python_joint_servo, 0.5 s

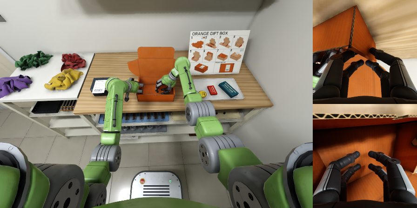R joints -5 39 22 35 63 -109 -43, 665 -25 907, 4 47 -88, 8 88 47, 19, tips 18 -19 148, 18 16 146, -18 16 147, -18 -19 148. L joints -1 -7 47 74 42 -85 -88, 654 115 961, 65 -30 -70, 42 91 0, 16, tips 18 18 146, 18 -14 145, -18 -9 147, -18 9 146. Torso joints 734. Base. Head 0 56. Camera 104 1 1569, 56 0 -83, 0 -100 0
right.servo_j([-0.095, 0.673, 0.379, 0.614, 1.095, -1.909, -0.751])
right.gripper.move(0.019)
right.move_thumb(0.018, -0.019, 0.148)
right.move_index(0.018, 0.016, 0.146)
right.move_middle(-0.018, 0.016, 0.147)
right.move_ring(-0.018, -0.019, 0.148)
left.servo_j([-0.018, -0.120, 0.822, 1.283, 0.738, -1.481, -1.539])
left.gripper.move(0.016)
left.move_thumb(0.018, 0.018, 0.146)
left.move_index(0.018, -0.014, 0.145)
left.move_middle(-0.018, -0.009, 0.147)
left.move_ring(-0.018, 0.009, 0.146)
torso.move(0.734)
base.move(0.000, 0.000, 0.000)
head.move(0.001, 0.977)

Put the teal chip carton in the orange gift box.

right.servo_j([-0.036, 0.517, 0.686, 0.680, 1.282, -2.208, -0.502])
right.gripper.move(0.029)
right.move_thumb(0.018, -0.022, 0.147)
right.move_index(0.018, 0.023, 0.146)
right.move_middle(-0.018, 0.022, 0.147)
right.move_ring(-0.018, -0.024, 0.147)
left.servo_j([-0.019, -0.104, 0.859, 1.348, 0.774, -1.612, -1.445])
left.gripper.move(0.037)
left.move_thumb(0.018, 0.026, 0.147)
left.move_index(0.018, -0.026, 0.146)
left.move_middle(-0.018, -0.027, 0.147)
left.move_ring(-0.018, 0.028, 0.147)
